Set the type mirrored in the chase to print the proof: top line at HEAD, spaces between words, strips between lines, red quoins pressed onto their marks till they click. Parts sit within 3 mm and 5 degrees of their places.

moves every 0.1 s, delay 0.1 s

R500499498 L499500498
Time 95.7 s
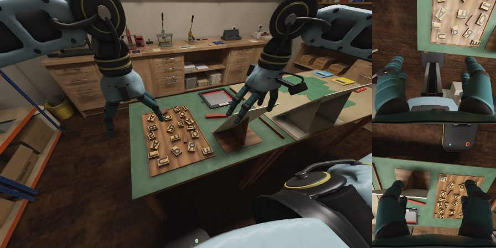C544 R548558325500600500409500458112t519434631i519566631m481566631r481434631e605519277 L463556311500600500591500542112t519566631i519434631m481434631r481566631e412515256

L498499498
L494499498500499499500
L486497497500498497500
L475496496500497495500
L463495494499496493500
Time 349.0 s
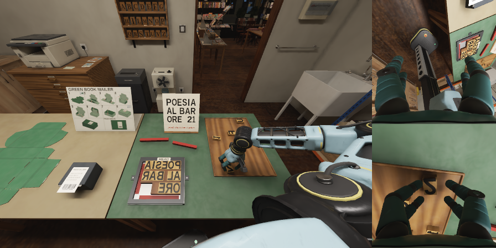C544 R555646325499600500401499487042t519471631i519529631m481529631r481471631e610554289 L379575226536592516528473592112t519566631i519434631m481434631r481566631e396552156

hold
hold
R500500499
hold
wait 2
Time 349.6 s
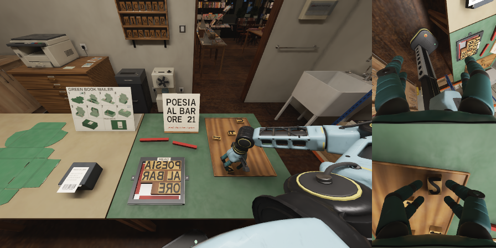C544 R556647326500600500401500487042t519471631i519529631m481529631r481471631e610553288 L379575226536592516528473592112t519566631i519434631m481434631r481566631e396552156

R499500499
hold
R499501499
hold
R500500499
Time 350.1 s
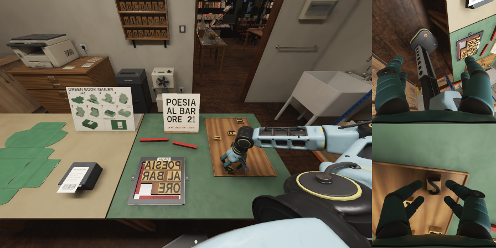C544 R556647326500600500401500487042t519471631i519529631m481529631r481471631e610553288 L379575226536592516528473592112t519566631i519434631m481434631r481566631e396552156

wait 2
R501507499
R501514498
R501519498
R501518498t500506500i500495500m500496501r500504501
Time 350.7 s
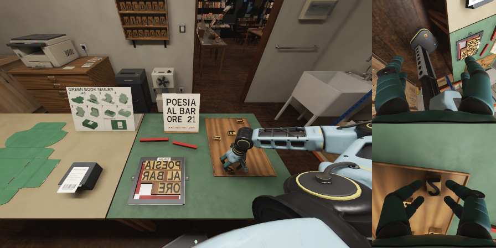C544 R556649325500600500401500487042t519471631i519529631m481529631r481471631e610554289 L379575226536592516528473592112t519566631i519434631m481434631r481566631e396552156

R500514499
R500509499t500506500i500495500m500496500r500505500
Rt500506500i500494500m500495500r500506500
Rt500501500i500498500m500494500r500506500
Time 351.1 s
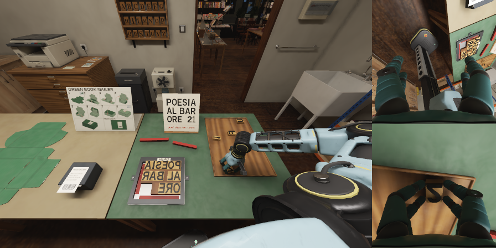C544 R556654325500600500401500487032t519476631i519525631m481526631r481475632e609556290 L379575226536592516528473592112t519566631i519434631m481434631r481566631e396552156

Ri500500499r500506500
Rt500505498i500493498m500495498r500505498
Rt500510497i500487496m500490496r500511496
Rt500512496i500483495m500485495r500516494
R501497499i500483495r500515495
R501492499
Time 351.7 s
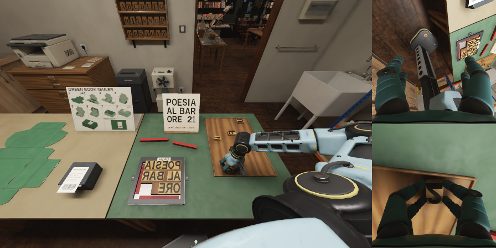C544 R556654325500600500401500487029t519479631i519524631m481523631r481478631e609556291 L379575226536592516528473592112t519566631i519434631m481434631r481566631e396552156

R501484499m500485495
R500476500
R495472498
R487473495500502500500
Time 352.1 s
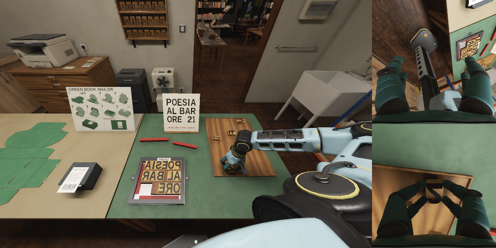C544 R556650325500600500401500487029t519479631i519524631m481523631r481478631e610554289 L379575226536592516528473592112t519566631i519434631m481434631r481566631e396552156

R470475488500504500500
R448476481500508500500
R430480475500510500500
R421487471500512500500e464538544
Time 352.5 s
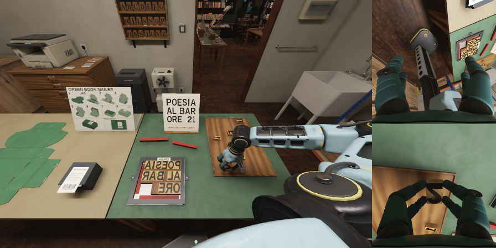C544 R547641322500600500400500491029t519479631i519524631m481523631r481478631e609555290 L379575226536592516528473592112t519566631i519434631m481434631r481566631e396552156

R418494470500512500500
R418498470500512500500
R418499470500513501500
R418500470500513501500
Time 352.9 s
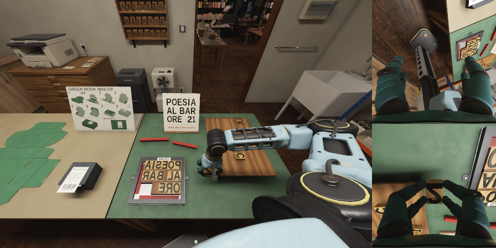C544 R521638313501600500400501504029t519479631i519524631m481523631r481478631e595568305 L379574226535592516528473592112t519566631i519434631m481434631r481566631e396552156

R420499470500513501500
R423499470500512501500e419529519
R434499474500510501500
R451499480500507501500
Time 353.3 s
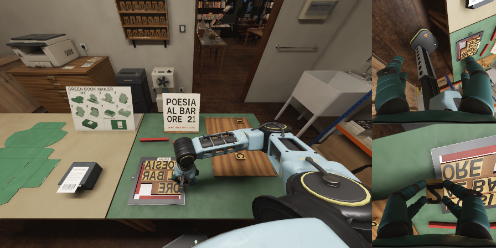C544 R494638303501600500402501519029t519479631i519524631m481523631r481478631e569581316 L379574226535592516528473592112t519566631i519434631m481434631r481566631e396552156

R470499488500504501500
R487500494500502502500
R497500498
hold
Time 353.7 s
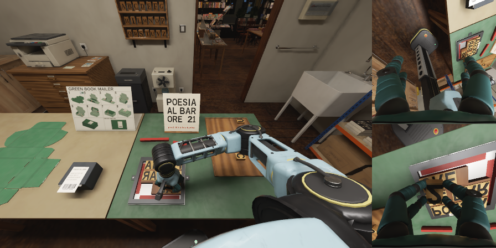C544 R481638298501600500403501526029t519479631i519524631m481523631r481478631e555585317 L379575226536592516528473592112t519566631i519434631m481434631r481566631e397552156

hold
hold
hold
hold
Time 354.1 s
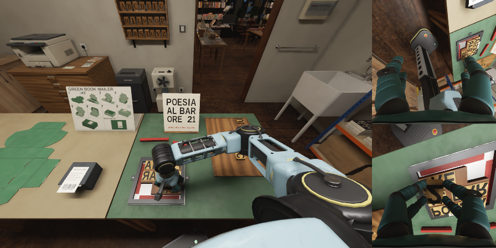C544 R481638298500600500403500526029t519479631i519524631m481523631r481478631e555585317 L379574226536592516528473592112t519566631i519434631m481434631r481566631e396552156

hold
R502499500
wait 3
B502499505
B507498518
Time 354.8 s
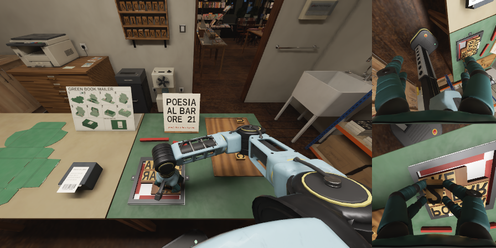C544 R481638298500600500403500526029t519479631i519524631m481523631r481478631e555585317 L379574226536592516528473592112t519566631i519434631m481434631r481566631e396552156

B515496536
B522495552
B526494561
B526494562
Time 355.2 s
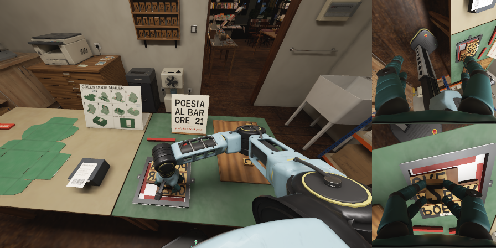C544 R481638299500600500403500526029t519479631i519524631m481523631r481478631e555585318 L379574226536592516528473592112t519566631i519434631m481434631r481566631e396552157

R501500500 B524494556
B518496543
B510498524
hold
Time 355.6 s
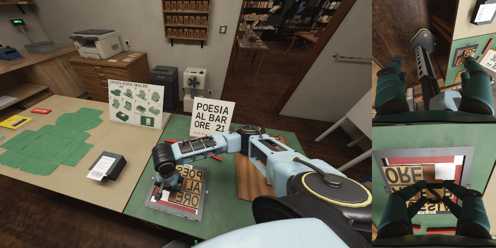C544 R481638298500600500403500526029t519479631i519524631m481523631r481478631e555585316 L379574226536592516528473592112t519566631i519434631m481434631r481566631e397552155

hold
hold
hold
hold
